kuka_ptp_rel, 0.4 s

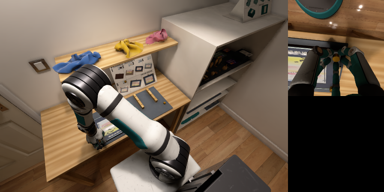R joints -33 44 116 0 20 -9, 439 244 43, 0 0 -100, 75 66 0, 30, tips 0 -23 147, 21 -7 146, 13 19 146, -13 18 146, -22 -7 147. Torso joints 769. Base. Head -32 50. Camera 8 148 910, 54 -34 -77, -53 -85 0

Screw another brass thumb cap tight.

PTP_REL {A1 -0.08, A2 -0.16, A3 0.04, A4 -0.19, A5 0.17, A6 -45.32}
GRIP(29.6)
